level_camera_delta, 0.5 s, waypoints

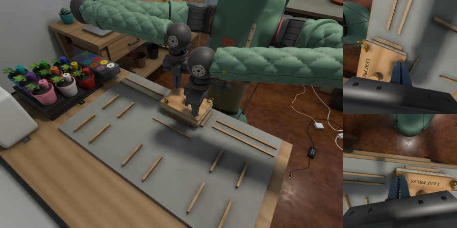R 24 508 618, 0 100 0, 97 0 -25, 4. L 87 507 456, 0 100 0, -43 0 -90, 2. Camera 598, 0 75 66, 100 0 0

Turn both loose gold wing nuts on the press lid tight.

R500500501500522500532 L500499500500521500501
